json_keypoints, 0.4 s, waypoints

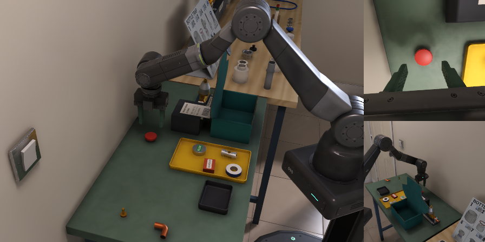R 555 -399 82, 0 0 -100, -82 57 0, 64. Base. Camera 902 676 887, -32 -75 -58, -93 37 4
{"arm": {"points": [555.0, -398.5, 201.6, 589.3, -422.7, 81.6, 520.3, -375.0, 81.6]}, "base": [0.0, 0.0, 0.000]}

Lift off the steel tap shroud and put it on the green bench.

{"arm": {"points": [491.8, -436.1, 251.7, 526.7, -461.9, 131.7, 456.4, -410.9, 131.7]}, "base": [0.1, 0.1, 0.000]}
